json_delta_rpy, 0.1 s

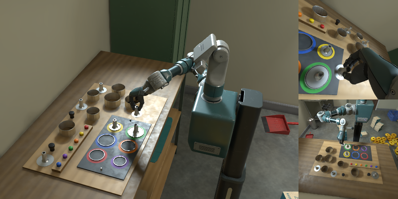R 423 -212 125, -1 0 -100, 96 -29 -1, 12, tips 14 31 124, 24 57 126, 6 59 125, -10 41 57, -21 41 52. Base. Camera 21 1081 1135, 21 -79 -58, -96 -28 4

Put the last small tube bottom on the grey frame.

{"arm": {"position": {"x": 1.7, "y": 22.4, "z": 0.0}, "rotation": {"roll": 0.0, "pitch": -0.1, "yaw": 4.1}, "grip": 0.00}}
